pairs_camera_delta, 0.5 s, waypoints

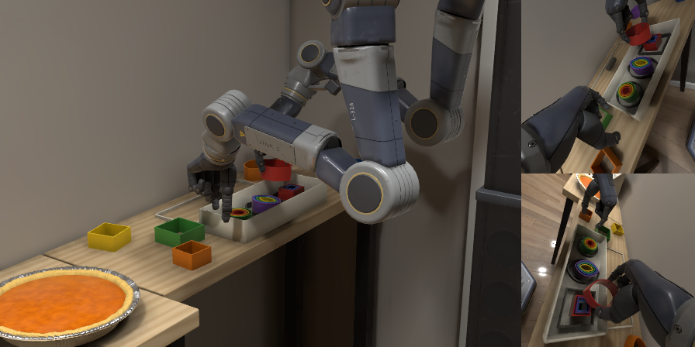R 30 -21 1771, 1 95 31, -85 17 -50, 34, tips 15 13 124, 15 79 125, 7 45 63, -10 43 56, -22 41 51. L -75 65 1557, 1 95 31, 34 29 -89, 32, tips 15 -14 124, 15 -79 125, 6 -43 74, -10 -40 66, -21 -39 59. Base. Camera 611, -1 -95 -31

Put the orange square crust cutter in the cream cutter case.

R: position x=-20 y=+25 z=-70 rotation rx=-0.1 ry=-1.5 rz=-0.6 grip=-15 thumb thumb_x=+0 thumb_y=+13 thumb_z=-1 index index_x=+0 index_y=-13 index_z=-1 middle middle_x=+0 middle_y=+0 middle_z=+0 ring ring_x=+0 ring_y=+0 ring_z=+0 little little_x=+1 little_y=-1 little_z=+1 | L: position x=-48 y=+38 z=-76 rotation rx=-0.7 ry=-28.0 rz=-9.0 grip=+1 thumb thumb_x=+0 thumb_y=+0 thumb_z=+0 index index_x=+0 index_y=+0 index_z=+0 middle middle_x=-1 middle_y=+0 middle_z=+0 ring ring_x=+0 ring_y=+0 ring_z=-1 little little_x=+1 little_y=+0 little_z=-1 | base forward=+0 left=+0 turn_left=+0.0
